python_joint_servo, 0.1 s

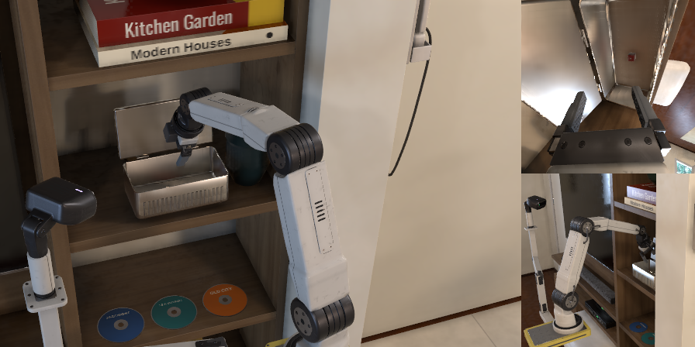R joints -13 17 93 0 41 -78, 639 124 158, 48 11 -87, -88 1 -48, 68. Camera -862 529 1278, 73 -30 -61, -35 -94 4
arm.servo_j([-0.231, 0.295, 1.630, -0.006, 0.707, -1.354])
arm.gripper.move(0.068)

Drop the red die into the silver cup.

arm.servo_j([-0.230, 0.304, 1.622, -0.004, 0.740, -1.346])
